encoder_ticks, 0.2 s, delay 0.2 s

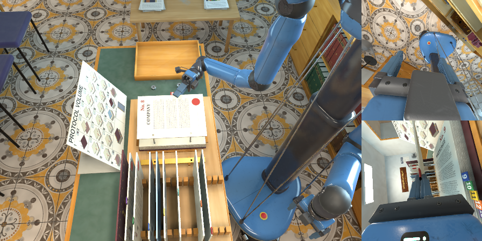R joints 72 -4 80 83 -96 161, 379 -416 143, 89 44 -9, -5 -11 -99, 5. L joints 19 -22 137 0 -115 -19, 270 281 167, 0 0 -100, 0 -100 0, 94. Torso joints 825. Base. Camera 743 282 1105, -27 -49 -83, -88 48 1
2862,2008,2957,2992,951,3882,5,2266,1794,3610,2049,740,1830,94,825,0,0,2048

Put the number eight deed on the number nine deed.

2864,2013,2933,2993,951,3865,0,2267,1794,3610,2049,740,1830,94,825,0,0,2048
